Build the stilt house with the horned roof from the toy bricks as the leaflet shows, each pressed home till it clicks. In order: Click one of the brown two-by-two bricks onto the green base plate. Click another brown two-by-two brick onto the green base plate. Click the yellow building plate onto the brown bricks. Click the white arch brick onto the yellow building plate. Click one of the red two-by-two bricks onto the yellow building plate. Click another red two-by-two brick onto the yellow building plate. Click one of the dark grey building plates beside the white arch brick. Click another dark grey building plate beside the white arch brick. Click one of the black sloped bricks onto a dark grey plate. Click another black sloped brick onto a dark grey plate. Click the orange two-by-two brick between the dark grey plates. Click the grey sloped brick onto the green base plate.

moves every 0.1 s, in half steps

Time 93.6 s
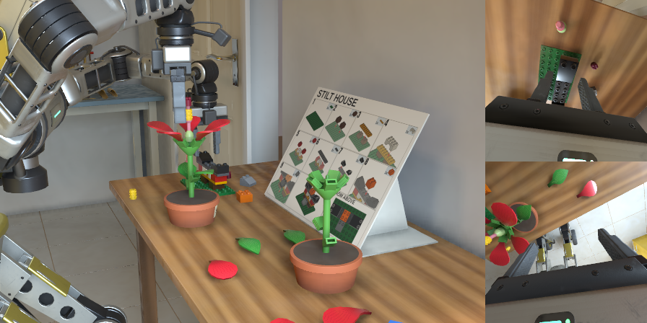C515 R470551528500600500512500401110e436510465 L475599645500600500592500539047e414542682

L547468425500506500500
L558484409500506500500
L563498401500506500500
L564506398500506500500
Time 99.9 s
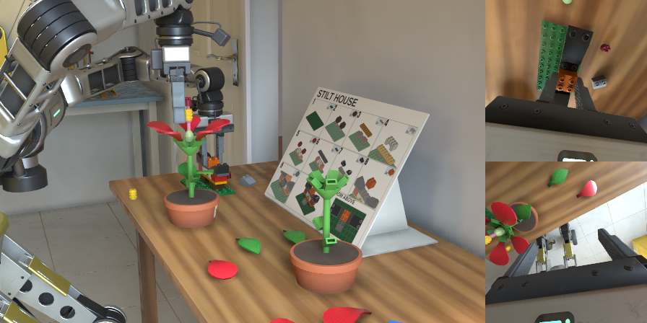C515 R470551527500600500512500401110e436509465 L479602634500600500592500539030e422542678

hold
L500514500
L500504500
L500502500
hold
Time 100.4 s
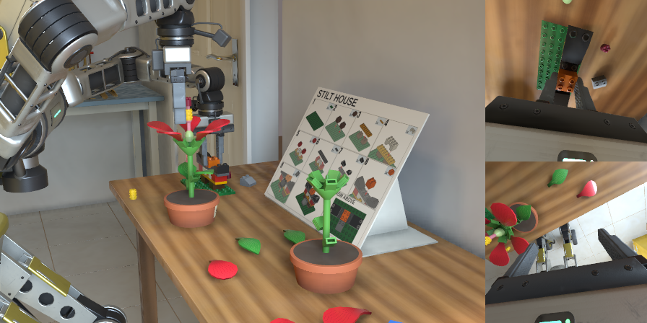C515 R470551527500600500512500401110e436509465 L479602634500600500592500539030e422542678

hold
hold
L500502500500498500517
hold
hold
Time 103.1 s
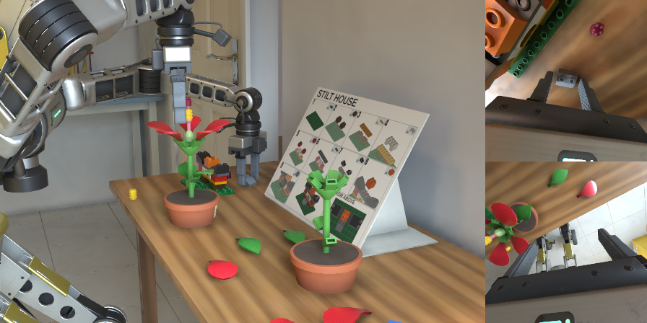C515 R471551528500600500512500401110e436509465 L503617638499600500559500580047e437549665

hold
L500500500502500499460
L500500500502500499460
L500500500500500500460
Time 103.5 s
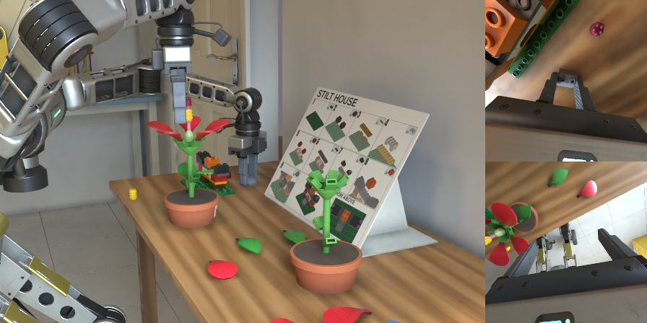C515 R470551528500600500512500401110e436509465 L503617638500600501559500580030e437549665

L500500500500500500490
L500500500500500500490
L500500500500500500490
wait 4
L498486501
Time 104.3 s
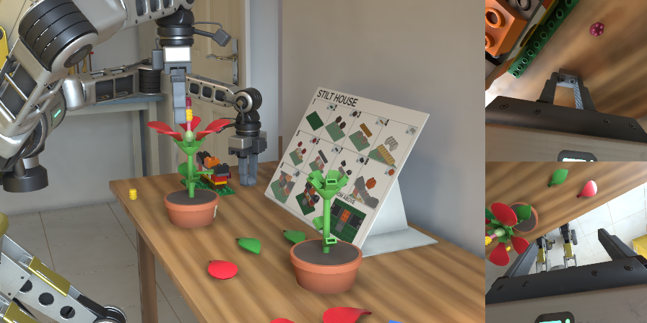C515 R471551528500600500512500401110e436509465 L503617638500600500559500580030e437549665

L497468499500504500500
L489448494500518500500
L478436489500536500500
L464432486500556500500
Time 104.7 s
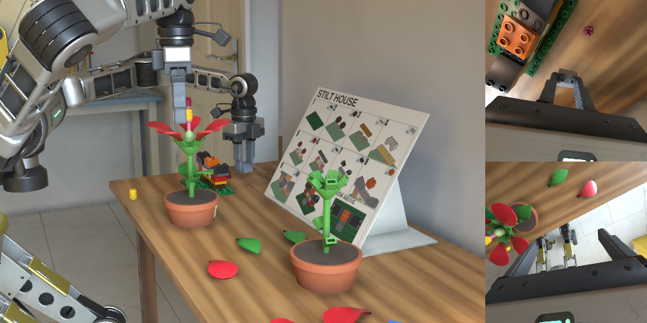C515 R471551528500600500512500401110e436509465 L500605637500600501573499568030e435544667

L455436484498570501500
L449442486498578501500
L447450487501580502500e468476522
L446468485501580502500e470484521
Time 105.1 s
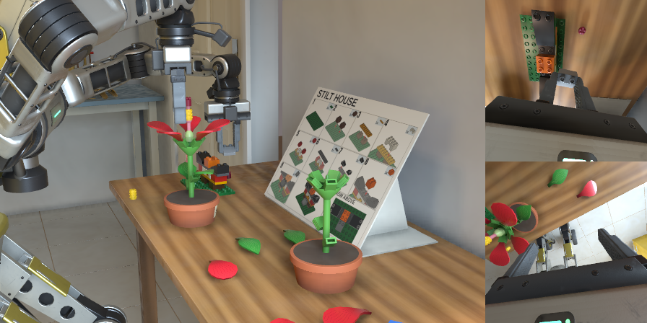C515 R470551528500600500512500401110e436510465 L489593634501600501598499517030e428539672

L444486484501580502500e472496522
L441496483500580500500e472502522
L441498483500580500500e473502519
L443502482501580502500
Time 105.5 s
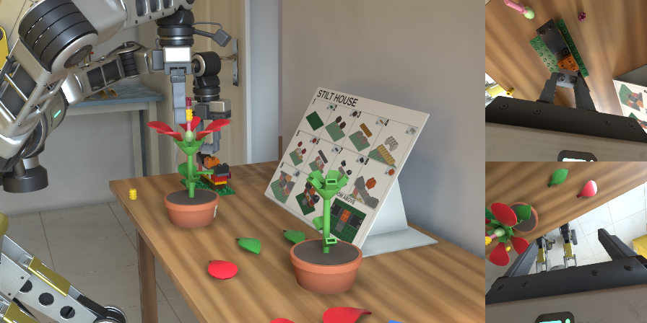C515 R470551528500600500512500401110e436510465 L476592630501600501591499460030e422539677

L446508485501580502500
L458530491499582503500
L471554499498578501500
L491576506498566501500
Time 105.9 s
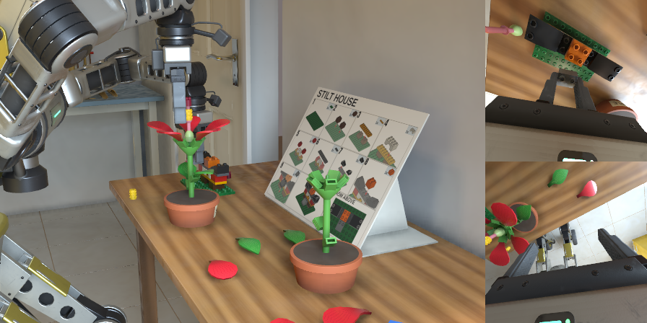C515 R470551528500600500512500401110e436509465 L469598629500600500560500420030e418543680

L509582511500550500500e503530503
L516566513500528500500e509518496
L514540507500510500500
L510518503
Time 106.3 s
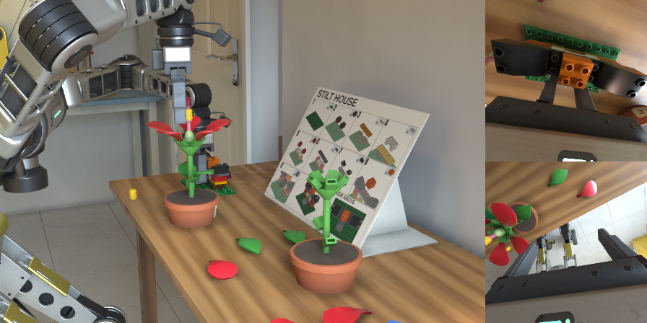C515 R470551528500600500512500401110e436510465 L471612631500600500539500408030e419548680

hold
hold
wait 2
L501504502
L503508501
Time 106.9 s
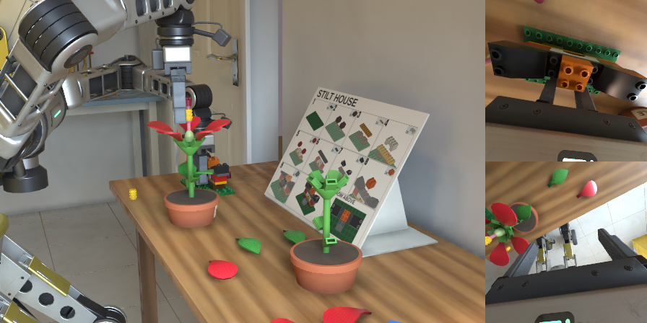C515 R470551528500600500512500401110e436509465 L472613631500600500539500408030e420548680

L502510499
L502508499
L500510500
L500512500
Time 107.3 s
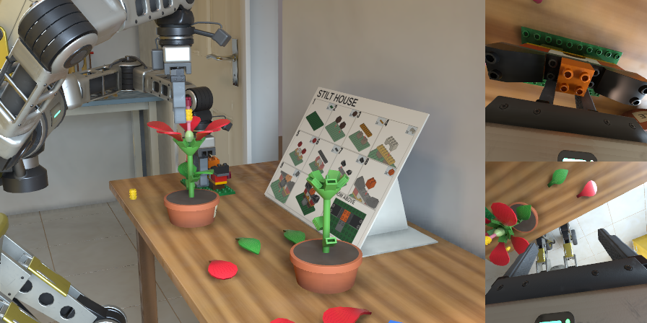C515 R470551528500600500512500401110e436509465 L472614631500600500539500408030e420549680

L500516500
L500518500500500500500
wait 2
L500508500
L500504500
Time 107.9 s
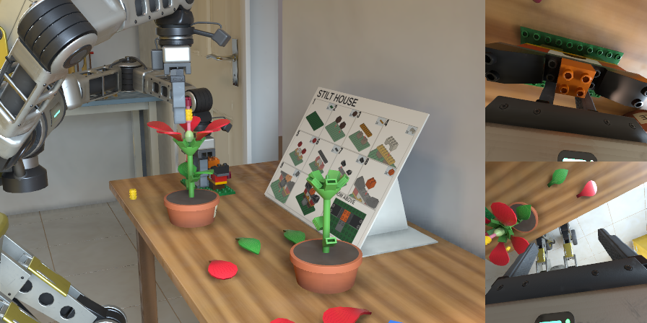C515 R470551527500600500512500401110e436510465 L472615631500600500539500408030e420549680

L500502500
hold
hold
L500502500500500500517
hold
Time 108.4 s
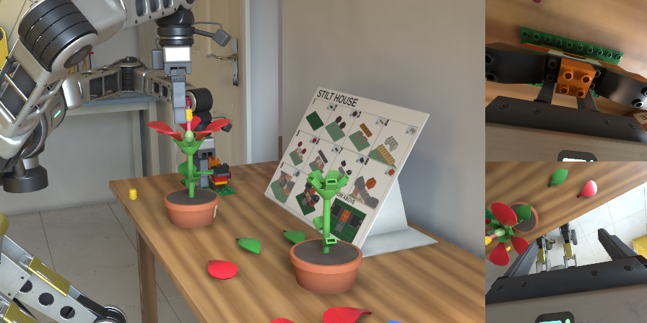C515 R470551528500600500512500401110e436510465 L472615631500600500539500408048e420549680

hold
hold
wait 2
L497484499
L490466497
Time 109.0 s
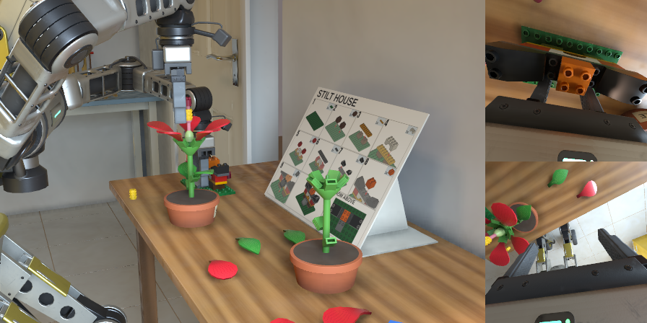C515 R471551528500600500512500401110e436509465 L471613631500600500539500408047e420549680

L475440491
L456420481
L439416473
L432428471
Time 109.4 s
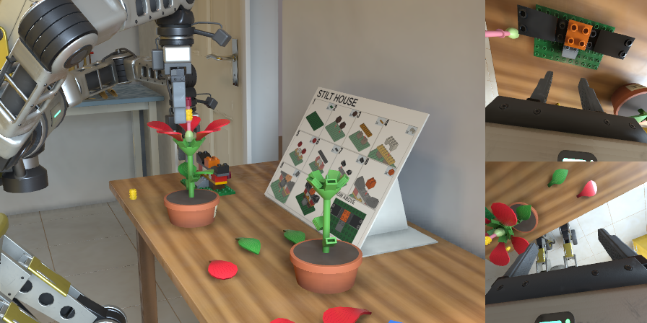C515 R470551528500600500512500401110e436509465 L461597626501600500539500408047e415544682

L445450477
L464470485e490484502
L482488492e496488500
hold
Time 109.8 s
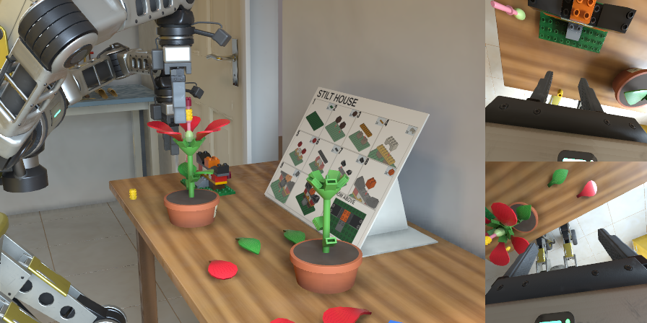C515 R470551528500600500512500401110e436509465 L454592624501600500539500408047e413540683

hold
hold
hold
hold
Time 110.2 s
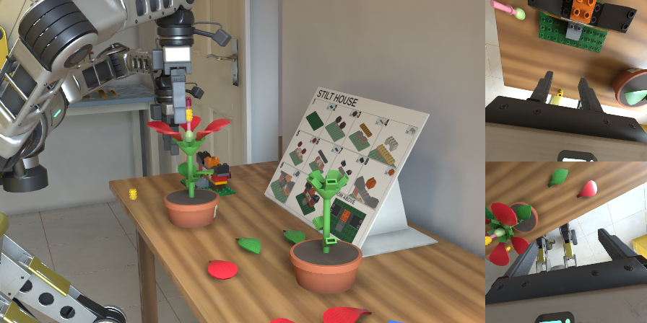C515 R470551528500600500512500401110e436509465 L454592624500600500539500408047e413540683

hold
hold
hold
hold
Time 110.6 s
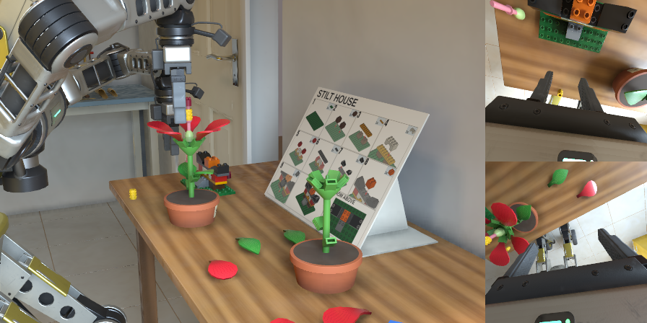C515 R470551528500600500512500401110e436509465 L455592624500600500539500408047e413540683

hold
hold
hold
hold
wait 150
done
